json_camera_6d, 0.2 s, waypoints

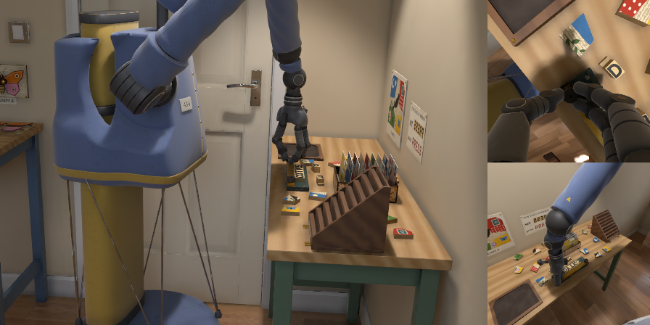R 154 -20 2044, -4 96 28, 77 21 -61, 13, tips 0 -18 176, 15 17 177, -15 18 177. Base. Camera 1414, 3 -96 -28
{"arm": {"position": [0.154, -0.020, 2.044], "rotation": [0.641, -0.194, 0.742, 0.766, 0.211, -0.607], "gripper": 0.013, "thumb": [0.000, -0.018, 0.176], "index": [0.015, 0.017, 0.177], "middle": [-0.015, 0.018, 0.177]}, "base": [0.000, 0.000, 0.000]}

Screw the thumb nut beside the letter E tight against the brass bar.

{"arm": {"position": [0.155, -0.021, 2.044], "rotation": [0.898, -0.093, 0.431, 0.439, 0.265, -0.858], "gripper": 0.000, "thumb": [0.000, -0.001, 0.169], "index": [0.015, 0.007, 0.173], "middle": [-0.015, 0.005, 0.173]}, "base": [0.000, 0.000, 0.000]}
